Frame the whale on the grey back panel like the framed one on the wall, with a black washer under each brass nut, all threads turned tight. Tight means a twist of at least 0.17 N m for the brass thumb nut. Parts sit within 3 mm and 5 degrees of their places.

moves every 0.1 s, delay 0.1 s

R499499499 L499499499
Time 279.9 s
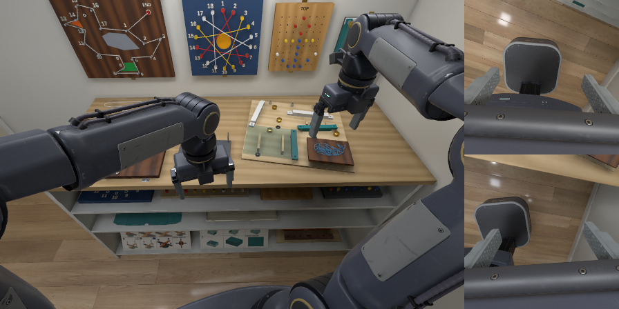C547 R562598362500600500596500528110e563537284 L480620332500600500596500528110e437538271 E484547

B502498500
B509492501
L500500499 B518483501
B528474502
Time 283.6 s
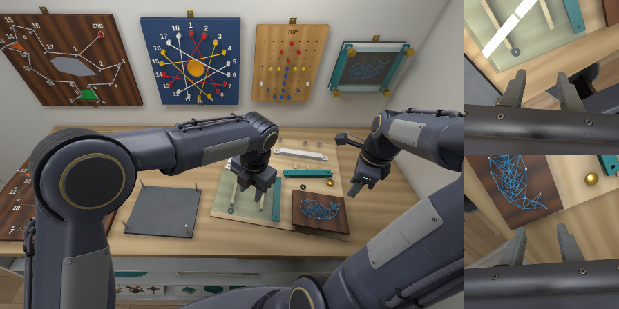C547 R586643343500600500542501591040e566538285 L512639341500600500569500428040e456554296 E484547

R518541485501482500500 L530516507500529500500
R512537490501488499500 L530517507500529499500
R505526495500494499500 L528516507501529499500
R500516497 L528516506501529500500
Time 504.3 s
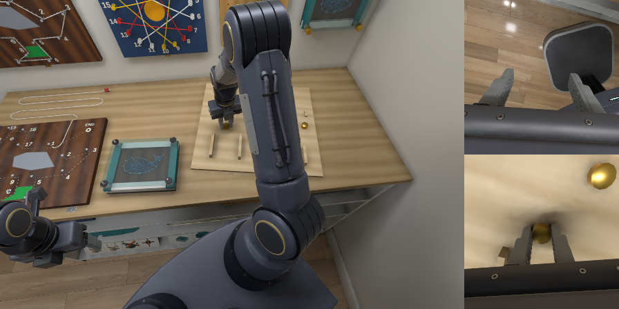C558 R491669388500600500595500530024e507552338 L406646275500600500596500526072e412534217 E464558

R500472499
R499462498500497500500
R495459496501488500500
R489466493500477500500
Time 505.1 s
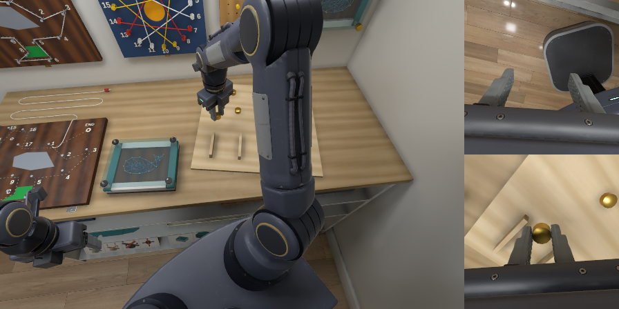C558 R481651383500600500557500582024e513544330 L406646275500600500596500526072e412534217 E464558

R475500485500450500500
R475500485500450500500
R475499486500450500500
R475499486500450501500e496503503
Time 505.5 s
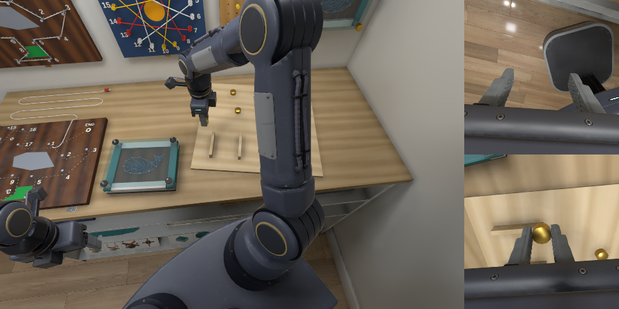C558 R471651377500600500489500599024e513545331 L406646275500600500596500526072e412534217 E464558

R475499486500450501500
R474499485500449501500
R474499486501449500500
R475499486501449500500
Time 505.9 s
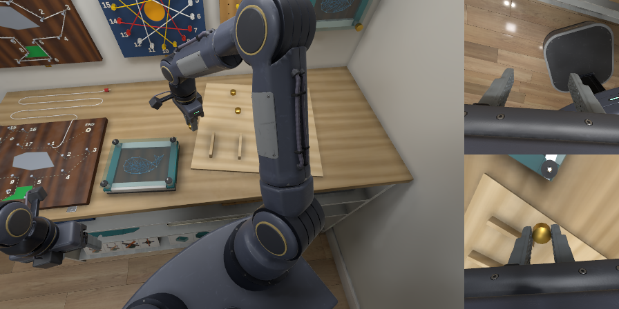C558 R460651372500600500426500567024e511547333 L406646275500600500596500526072e412534217 E464558

R475499486500450500500
R476500487500451500500
R478501488500455500500
R481502489500462501500
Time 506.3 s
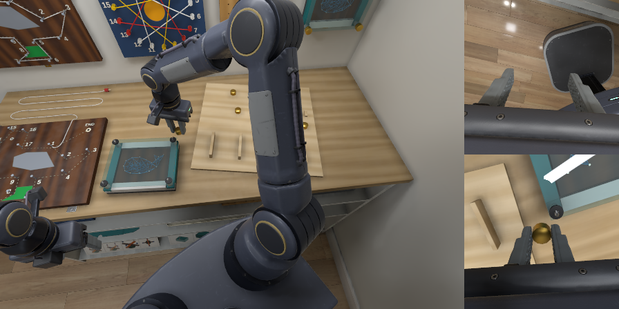C558 R450651367500600500400500503024e509550337 L406646275500600500596500526072e413534217 E464558

R488504492500474501500
R493505495500484501500
R497504497500493500500
hold
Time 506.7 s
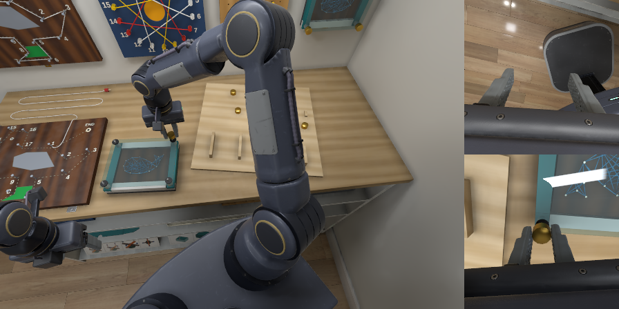C558 R446653365500600500403500477024e507552339 L406646275500600500596500526072e413534217 E464558

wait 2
R501499500500500500500
hold
R501501500
R500503501
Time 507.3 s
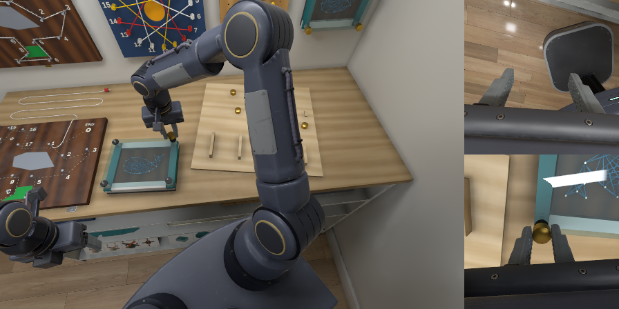C558 R446653365500600500403500476024e507552339 L406646275500600500596500526072e413534217 E464558

R500505502
R500505501
R501506500
R501505500
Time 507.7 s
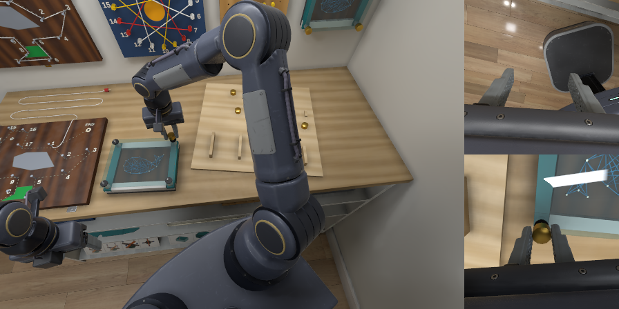C558 R446656365500600500403500476024e506553340 L406646275500600500596500526072e413534217 E464558

R501504500
R501502499
hold
hold
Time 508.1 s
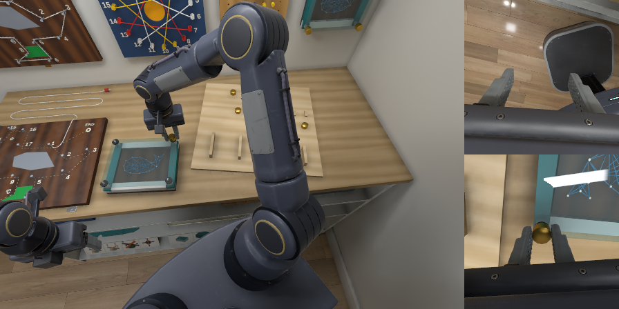C558 R446657366500600500403500476024e506554340 L406646275500600500596500526072e413534217 E464558

R500500499500522500500
R500500499500545500500
R500500499500556500500
R501500499500556500500
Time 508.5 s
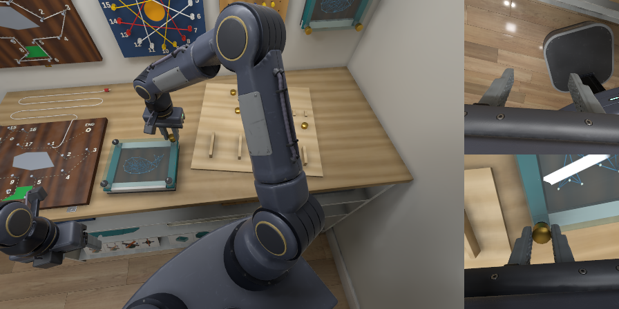C558 R446657366500600500404500526024e503552337 L406646275500600500596500526072e412534217 E464558

R501500499500556500500
R501500499500557500500e485494486
R501500499500557500500
R501500499500557500500
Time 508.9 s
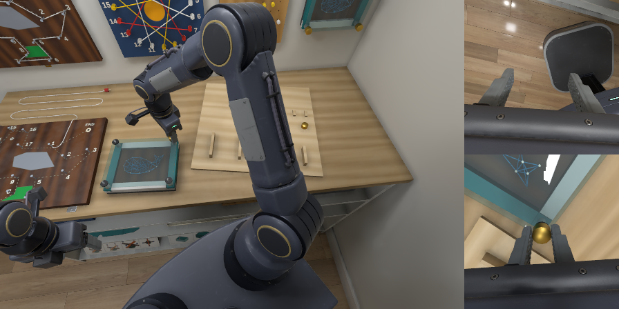C558 R446657366500600500452500588024e498550332 L406646275500600500596500526072e413534217 E464558

R501500499500556500500
R501500499499557500500
R501500499499556500500
R501500499500556500500
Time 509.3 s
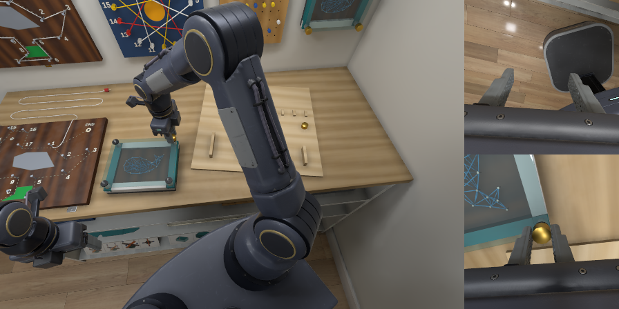C558 R446657366500600500529500596024e492548327 L406646275500600500596500526072e413534217 E464558

R501500499500557500500
R501500498500557500500
R501500498499555500500e482501484
R501500498499556500500
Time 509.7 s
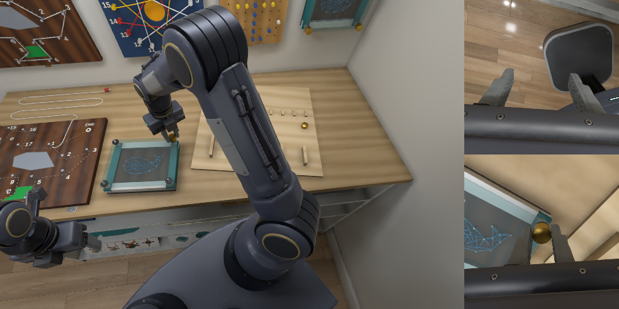C558 R446657366500600500590500545024e486548321 L406646275500600500596500526072e413534217 E464558

R501500499499556500500
R501500499500556500500
R501500499500557500500
R500500499500557500500
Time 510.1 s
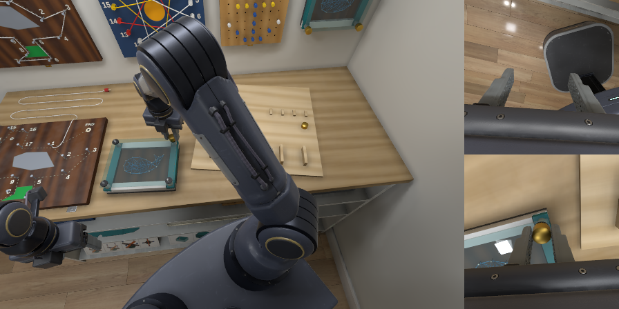C558 R446657366500600500594500466024e479549314 L406646275500600500596500526072e413534217 E464558

R500500499500556500500
R500500499500555500500
R500500499499556500500
R500500499500556500500
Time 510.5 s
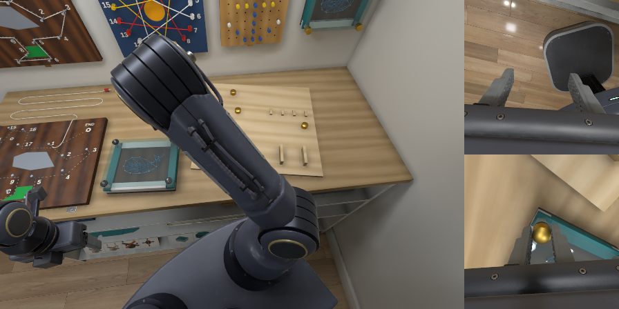C558 R446657366500600500541500409024e472552309 L406646275500600500596500526072e413534217 E464558

R500500499500557500500
R500500499500552500500
R500500499500535500500
hold
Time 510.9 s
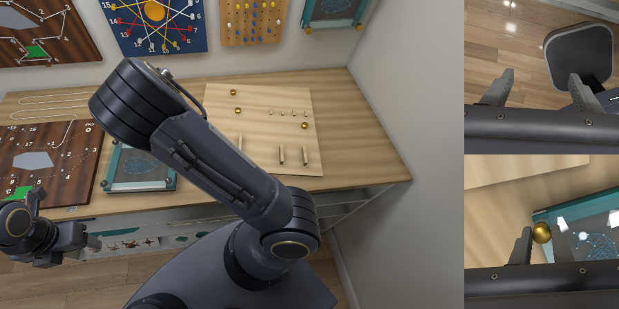C558 R446657366500600500473500404024e466555304 L406646275500600500596500526072e413534217 E464558

hold
hold
R500500499500498500510
R500500499500492500505e500501501
R500500499500474500500
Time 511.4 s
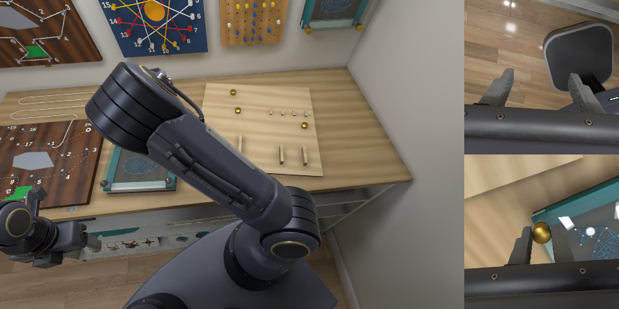C558 R446657366500600500475500403024e466555303 L406646275500600500596500526072e413534217 E464558

R500500499500455500500
R501500500500445501500
R502499500500442501500
R502499500500444500500
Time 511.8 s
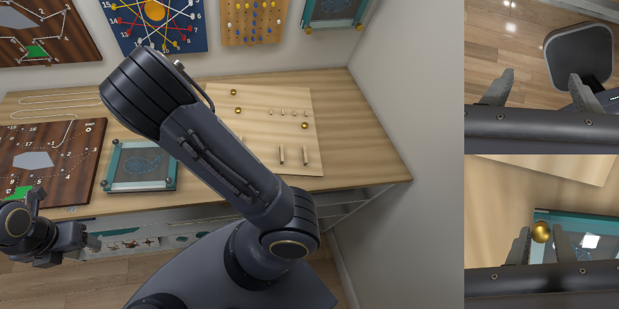C558 R446657365500600500542500409029e472551309 L406646275500600500596500526072e413534217 E464558

R501499500500443500500
R500499500500443500500
R501499500500445500500e514496513
R501499500500444500500
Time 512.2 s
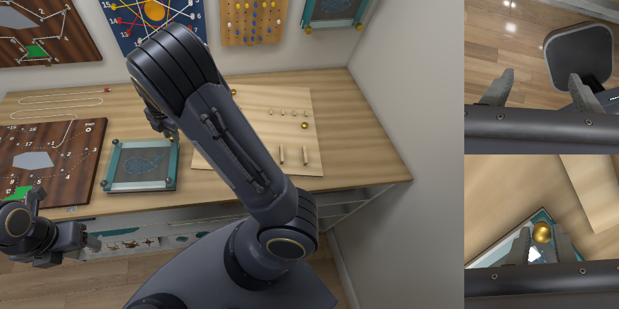C558 R446657366500600500595500468029e479549315 L406646275500600500596500526072e413534217 E464558

R501499499500444500500
R501499499500444501500
R501499499500445501500
R501499500500445500500
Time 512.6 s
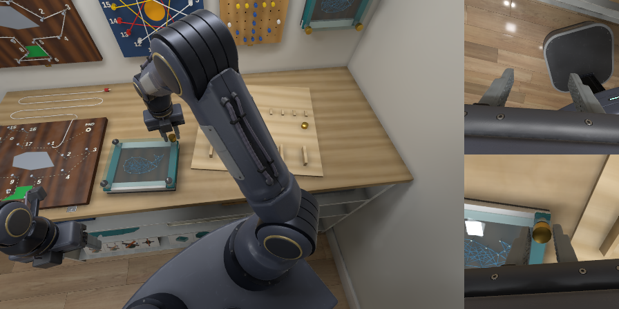C558 R446657365500600500589500545029e486548321 L406646275500600500596500526072e413534217 E464558

R501499500501443500500
R501500500500444500500
R501500499500443500500
R500499500500444500500
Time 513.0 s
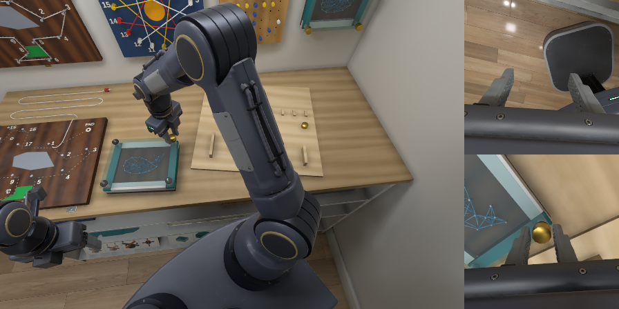C558 R446657366500600500530500596029e493548327 L406646275500600500596500526072e413534217 E464558

R501499499500443500500
R501499499500443500500e510503511
R501499499500445500500
R500499499500445501500
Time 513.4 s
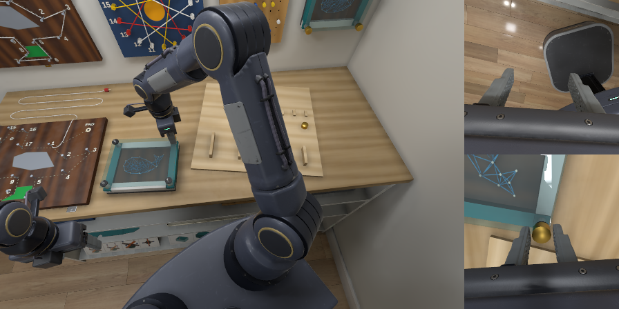C558 R446657365500600500451500587029e497550332 L406646275500600500596500526072e413534217 E464558

R501500500500444501500
R501500500500444500500
R501499499501445500500
R500499499501445500500
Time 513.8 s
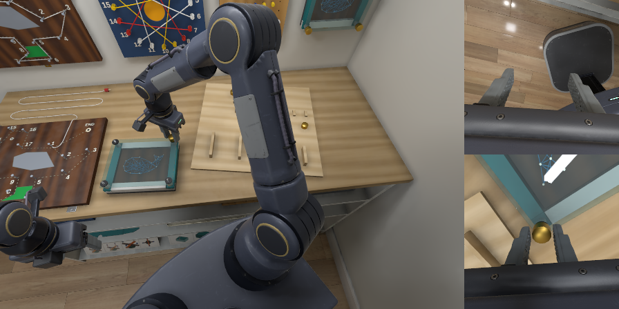C558 R446657365500600500404500527029e502552337 L406646275500600500596500526072e413534217 E464558

R501499499500447500500
R501500500500467500500
R501500500500487501500
hold
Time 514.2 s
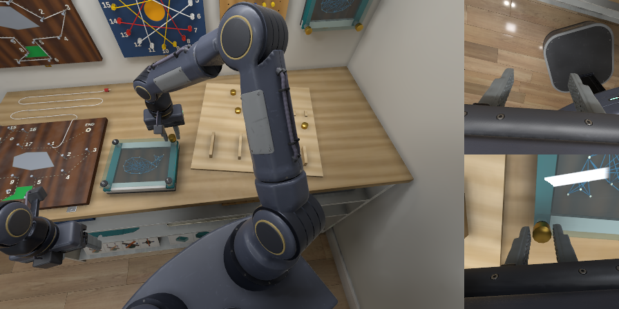C558 R446658366500600500403500476029e505554340 L406646275500600500596500526072e413534217 E464558

hold
R500499499500503500482
R500499499500508500500
R501499499500525500500
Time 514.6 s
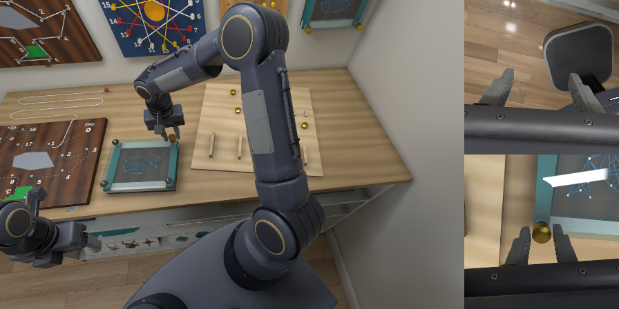C558 R446657365500600500402500481029e505554340 L406646275500600500596500526072e413534217 E464558

R501499499500543500500
R500499499500554500500
R500499499500556500500
R500499499500557500500
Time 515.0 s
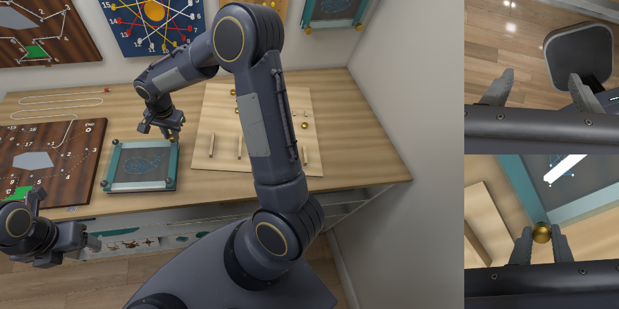C558 R446658365500600500412500548024e502551336 L406646275500600500596500526072e413534217 E464558

R500499499500556500500e485495487
R501500499500555500500
R501500499500557500500
R501500499499556500500
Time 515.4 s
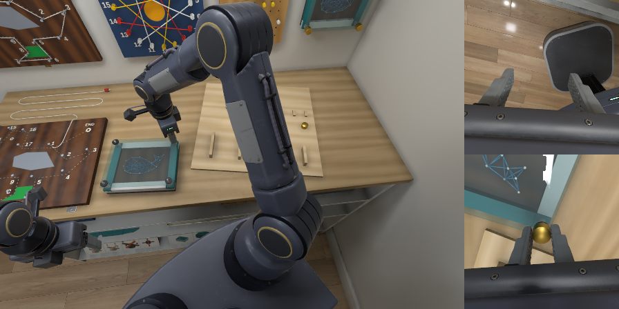C558 R446658366500600500472499596024e496549331 L406646275500600500596500526072e413534217 E464558

R501500499499557500500
R500500499500556500500
R500500499500555500500
R500500499499556500500e482499485
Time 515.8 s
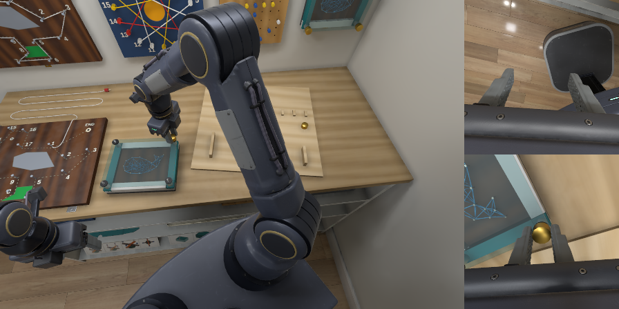C558 R446658366500600501550500586024e491548325 L406646275500600500596500526072e412534217 E464558

R501500499499556500500
R501500499500555500500
R501500499500555500500
R500500499500556500500
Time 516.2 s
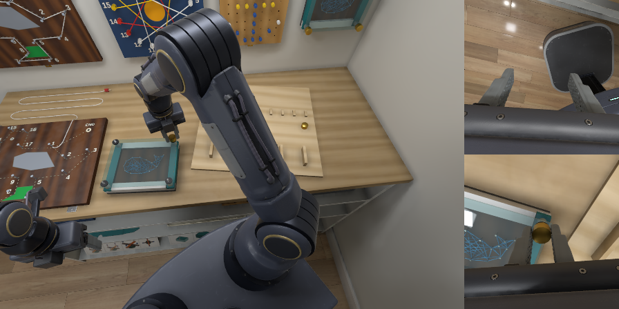C558 R446658366500600500597500525024e484548319 L406646275500600500596500526072e412534217 E464558

R500500499500556500500
R500500499500555500500
R501500499500556500500
R501500499500556500500
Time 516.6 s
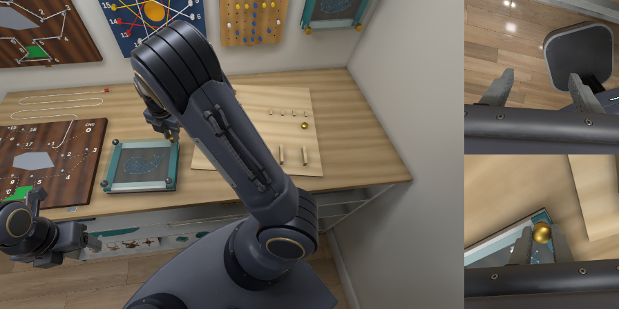C558 R446658366500600500585500447024e477550313 L406646275500600500596500526072e412534217 E464558

R501500499500556500500
R500500499500556500500
R500500499500556500500e480512484
R500500499499556500500
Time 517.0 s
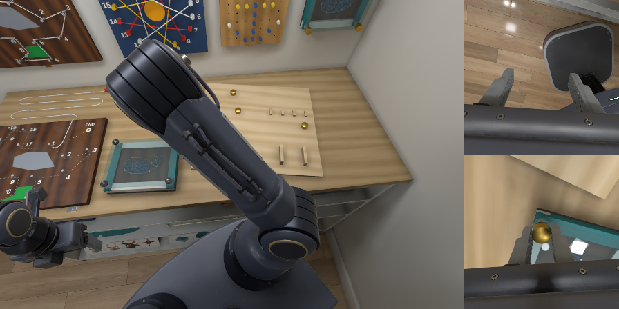C558 R446658366500600500521500402024e470553307 L406646275500600500596500526072e413534217 E464558

R500500499499551500500
R500500499500533500500
R500500499500513500500
hold
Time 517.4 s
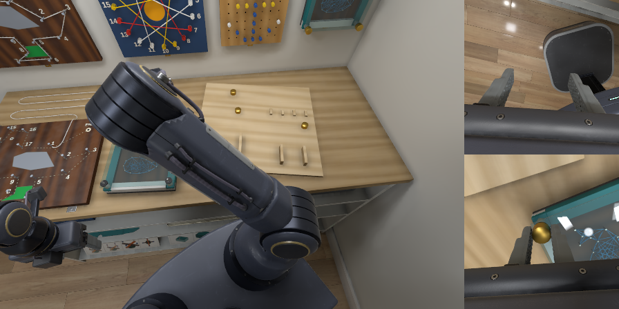C558 R446657366500600500472500404024e466555303 L406646275500600500596500526072e413534217 E464558

hold
R501500499500497500510
R501500499500492500505
R501500499500474500500
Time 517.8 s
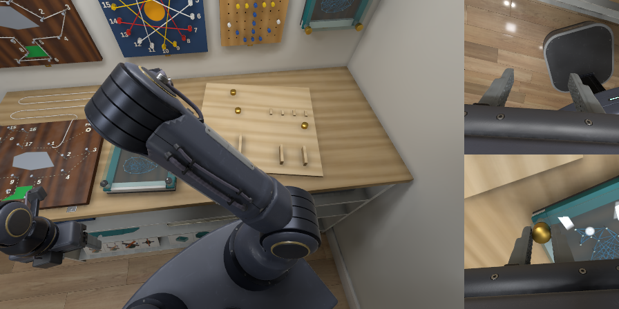C558 R446657366500600500475500403024e466555304 L406646275500600500596500526072e413534217 E464558

R501500499500456500500
R501500499500446500500
R501500500500443500500
R501499500500444500500
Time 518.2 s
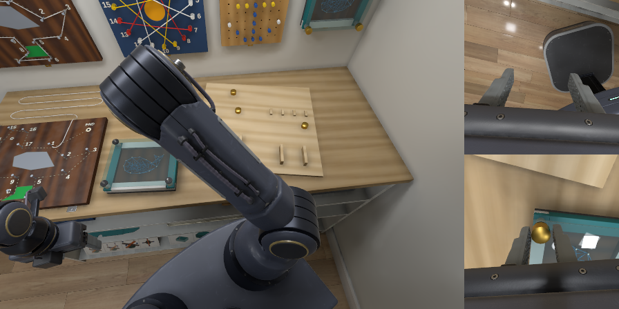C558 R446658365501600500543500410029e472552309 L406646275500600500596500526072e413534217 E464558

R501499500500444501500e515494514
R501499500500444501500
R501499500500444500500
R501499500500444500500
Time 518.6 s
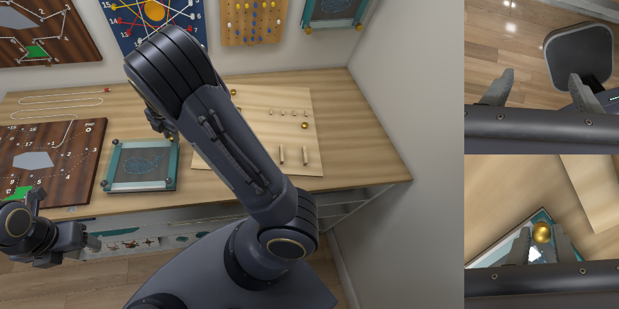C558 R446658366500600500595500469029e479549315 L406646275500600500596500526072e413534217 E464558

R501499500500445500500
R501499499500445500500
R501499499500444500500
R501500499500444500500
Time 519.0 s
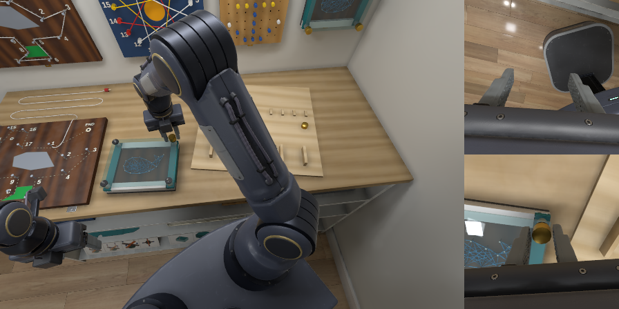C558 R446658365500600500589500546029e486548321 L406646275500600500596500526072e413534217 E464558

R501500500500444501500
R500499500500445501500
R501499500500445500500
R501499499501444500500
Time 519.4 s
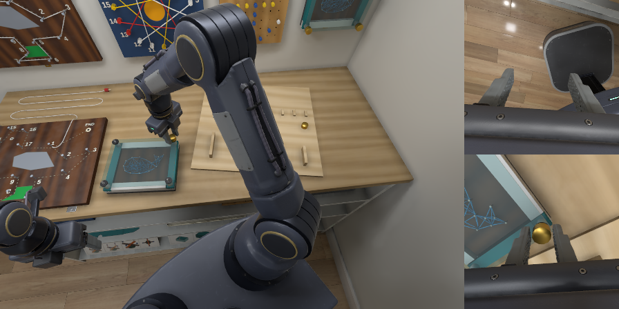C558 R446658366500600500529500596029e492549327 L406646275500600500596500526072e413534217 E464558

R501499499500445500500
R501499499500443500500
R501500500500443500500e510504512
R501500499500444501500
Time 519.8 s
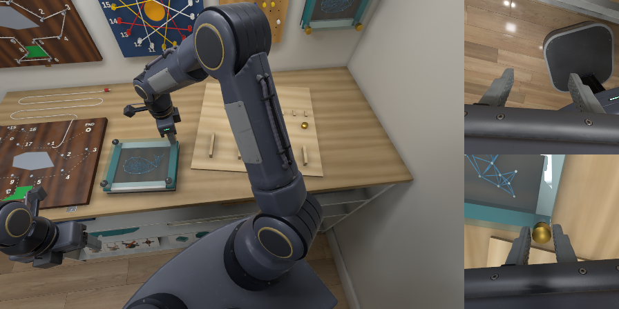C558 R446658366500600500452500587029e498550332 L406646275500600500596500526072e413534217 E464558

R500499499500444500500
R501499500501445500500
R501499500501445500500
R501499499500445500500
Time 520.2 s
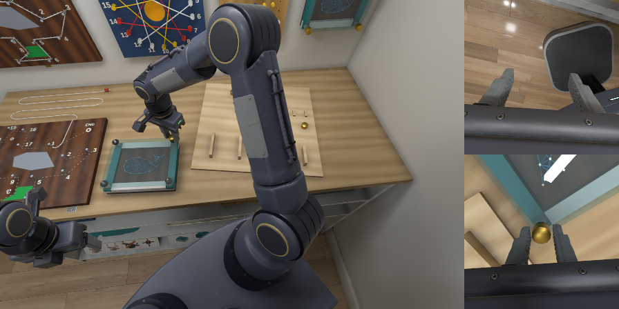C558 R446658366500600500403500526029e503552337 L406646275500600500596500526072e413534217 E464558

R500499499500448500500
R501500500500465500500
R501500500
hold
